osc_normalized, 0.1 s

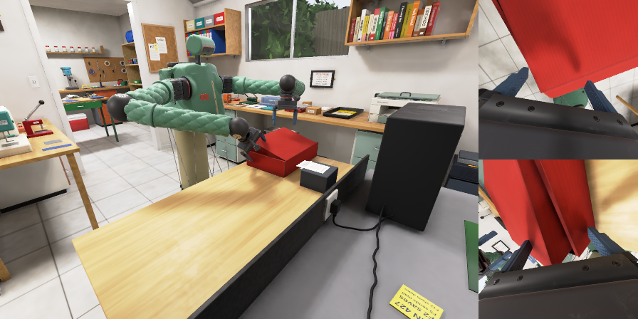R 781 -239 93, -10 72 -68, -17 -69 -71, 110. L 772 14 176, 5 -13 -99, -55 -83 8, 110. Base. Camera 1409 -1026 468, -63 67 -39, 73 68 -2

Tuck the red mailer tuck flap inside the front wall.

[0.000, 0.000, 0.000, 0.000, 0.000, 0.000, -1.00, -0.025, -0.024, -0.008, 0.034, -0.038, -0.099, -1.00, 0.000, 0.000, 0.000]
